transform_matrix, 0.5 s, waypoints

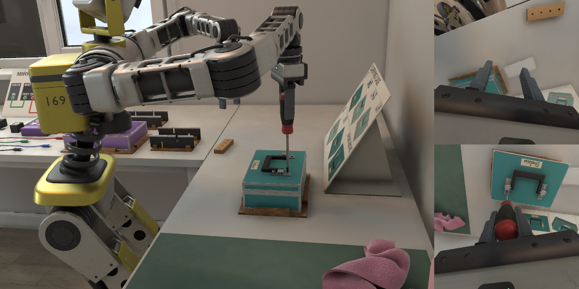R 461 -82 244, -1 -1 -100, -11 99 -1, 29. L 341 201 201, 0 0 -100, 71 71 0, 52. Base. Camera 281 -1114 552, 1 94 -34, 100 -3 -6
right matrix: -0.994 -0.109 -0.008 0.461 -0.108 0.994 -0.008 -0.082 0.009 -0.007 -1.000 0.244; gripper: 0.029
left matrix: -0.707 0.708 0.000 0.341 0.708 0.707 0.004 0.201 0.002 0.003 -1.000 0.201; gripper: 0.052
base: 0.000 0.000 0.000

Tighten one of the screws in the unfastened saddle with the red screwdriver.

right matrix: -0.651 0.759 -0.007 0.460 0.759 0.651 0.007 -0.082 0.010 -0.001 -1.000 0.240; gripper: 0.000
